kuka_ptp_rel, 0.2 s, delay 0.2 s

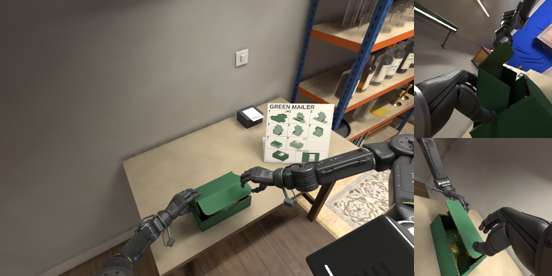R joints 91 67 -103 138 27 -39 66, 456 -109 995, 32 25 -91, 74 54 41, 26, tips 13 21 104, 18 59 105, 4 60 105, -10 59 102, -23 61 92. L joints 79 35 -124 69 43 57 38, 567 70 893, 19 -79 -58, -14 57 -81, 62, tips 12 -7 104, 17 -83 105, 3 -79 105, -11 -76 102, -23 -76 91. Torso joints 713. Base. Camera 106 198 1672, 66 -31 -68, -48 -87 -8

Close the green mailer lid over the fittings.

R: PTP_REL {A1 -0.37, A2 -7.54, A3 1.28, A4 0.09, A5 1.08, A6 -9.52, A7 4.81}
R: GRIP(13.8)
R: SET_thumb({thumb_x 0.0, thumb_y 1.1, thumb_z 0.1})
R: SET_index({index_x 0.1, index_y -4.1, index_z 0.1})
R: SET_middle({middle_x 0.0, middle_y -4.0, middle_z 0.1})
R: SET_ring({ring_x 0.0, ring_y -2.7, ring_z 0.0})
R: SET_little({little_x 0.0, little_y -3.0, little_z 0.0})
L: PTP_REL {A1 0.02, A2 0.03, A3 0.00, A4 0.07, A5 0.00, A6 -0.03, A7 -0.02}
L: GRIP(64.5)
